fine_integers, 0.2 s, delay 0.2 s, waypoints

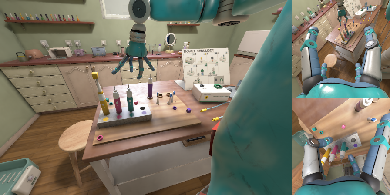R 454 -357 201, 13 6 -99, -94 32 -10, 60, tips 0 -37 123, 96 0 108, 0 36 123, -94 0 111. L 398 173 420, 14 -91 -40, -86 -31 40, 126, tips 0 73 123, 73 0 123, 0 -73 123, -73 0 123. Base. Head -49 33. Camera 135 -67 349, 55 -63 -55, -75 -66 0
45443,-35700,20118,-17557,24373,-356,5973,0,-3664,12281,9643,0,10840,0,3648,12326,-9402,0,11053,39815,17283,41980,18379,-9669,8143,12610,0,7273,12311,7281,0,12308,0,-7281,12307,-7281,0,12307,0,0,0,-8538,5770

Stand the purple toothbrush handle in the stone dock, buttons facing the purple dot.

45401,-37834,18944,-19261,23675,-302,6012,0,-3713,12270,9636,0,10850,0,3660,12319,-9712,0,10746,39829,17360,41958,18377,-9675,8151,12610,0,7274,12311,7282,0,12307,0,-7282,12307,-7282,0,12307,-104,6,-13,-8510,5759
